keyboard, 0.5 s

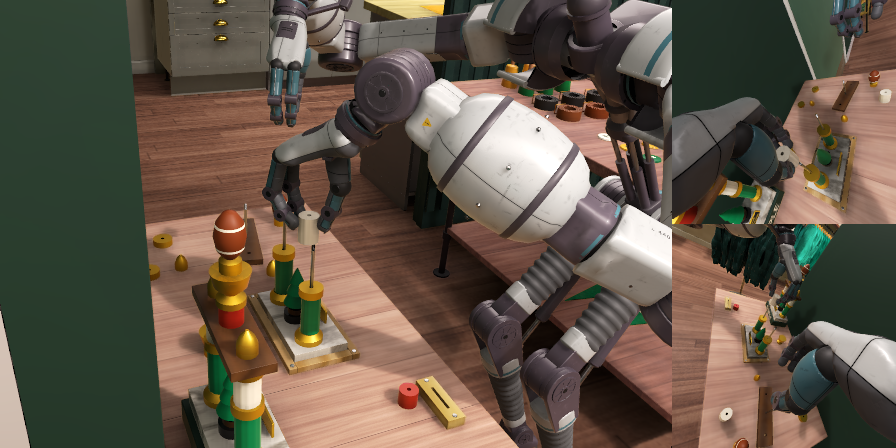R -65 402 1209, 0 100 0, -18 0 -98, 48, tips 21 24 153, 33 92 155, 9 92 155. L -14 447 865, 0 100 3, 93 1 -36, 22, tips 21 -34 153, 35 -76 155, 9 -77 154. Base. Camera 698, 3 47 88, 100 -6 0

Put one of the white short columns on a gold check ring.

L> d5 f13 w4 i1 x15
